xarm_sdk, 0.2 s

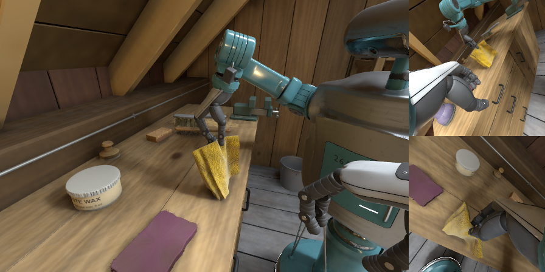R 509 -186 1000, -18 29 -94, 56 -75 -35, 0, tips 15 37 124, 22 51 125, 4 49 125. L 527 132 1010, 3 -18 -98, -17 97 -18, 42, tips 15 -18 125, 21 -75 125, 4 -75 125. Camera 737 193 1205, -41 -82 -39, -89 45 -1
right.set_servo_cartesian([509.4, -185.9, 1000.3, -159.8, -1.6, 36.2])
right.set_gripper_position(0)
right.move_thumb(15.3, 36.7, 124.4)
right.move_index(21.5, 50.8, 125.2)
right.move_middle(3.5, 49.2, 125.3)
left.set_servo_cartesian([526.7, 132.1, 1010.5, -169.7, -0.2, -170.0])
left.set_gripper_position(369)
left.move_thumb(15.1, -18.1, 124.5)
left.move_index(21.3, -74.9, 125.3)
left.move_middle(3.8, -74.8, 125.5)

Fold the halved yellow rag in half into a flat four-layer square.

right.set_servo_cartesian([519.1, -201.2, 981.7, -155.7, -4.6, 41.2])
right.move_thumb(16.8, 54.1, 117.9)
right.move_index(20.1, 40.2, 120.5)
right.move_middle(4.4, 43.8, 122.6)
left.set_servo_cartesian([526.6, 132.3, 1010.5, -169.7, -0.2, -170.0])
left.set_gripper_position(368)
left.move_thumb(15.0, -18.5, 124.5)
left.move_index(21.4, -75.0, 125.2)
left.move_middle(3.8, -75.4, 125.5)
